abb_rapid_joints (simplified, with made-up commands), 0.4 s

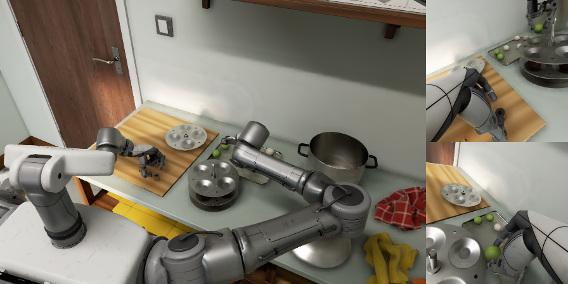R joints 69 75 -69 123 60 -56 65, 641 -228 942, -2 14 -99, 98 21 1, 15, tips 15 27 134, 17 70 136, 7 47 74, -11 45 66. L joints 42 48 -45 129 50 -71 58, 562 73 869, -13 -31 -94, -91 42 -1, 19, tips 16 -26 122, 17 -76 124, 7 -47 80, -11 -43 71. Torso joints 630. Base. Camera -237 -385 1768, 74 21 -64, 27 -96 -1
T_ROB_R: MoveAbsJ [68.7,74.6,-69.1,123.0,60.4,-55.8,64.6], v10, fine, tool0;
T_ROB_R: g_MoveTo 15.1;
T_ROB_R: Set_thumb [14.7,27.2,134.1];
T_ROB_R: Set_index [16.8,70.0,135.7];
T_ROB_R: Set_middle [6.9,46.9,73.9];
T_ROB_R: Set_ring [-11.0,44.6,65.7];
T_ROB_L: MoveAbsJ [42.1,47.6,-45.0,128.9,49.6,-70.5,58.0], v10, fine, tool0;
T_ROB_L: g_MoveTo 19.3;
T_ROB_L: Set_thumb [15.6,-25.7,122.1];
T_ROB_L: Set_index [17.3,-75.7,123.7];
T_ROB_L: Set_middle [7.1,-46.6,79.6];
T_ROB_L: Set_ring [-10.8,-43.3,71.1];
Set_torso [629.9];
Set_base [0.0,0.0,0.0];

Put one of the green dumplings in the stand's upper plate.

T_ROB_R: MoveAbsJ [69.0,70.7,-70.8,127.4,55.2,-58.2,70.8], v150, fine, tool0;
T_ROB_R: g_MoveTo 0.3;
T_ROB_R: Set_thumb [14.5,32.0,133.2];
T_ROB_R: Set_index [17.3,65.5,134.8];
T_ROB_R: Set_middle [6.9,46.9,73.8];
T_ROB_R: Set_ring [-11.0,44.7,65.7];
T_ROB_L: MoveAbsJ [42.4,47.7,-45.0,129.0,49.9,-70.8,58.0], v10, fine, tool0;
T_ROB_L: g_MoveTo 19.5;
T_ROB_L: Set_thumb [15.8,-25.3,122.2];
T_ROB_L: Set_index [18.0,-76.2,123.8];
T_ROB_L: Set_middle [7.1,-47.4,78.9];
T_ROB_L: Set_ring [-10.8,-43.2,71.2];
Set_torso [628.2];
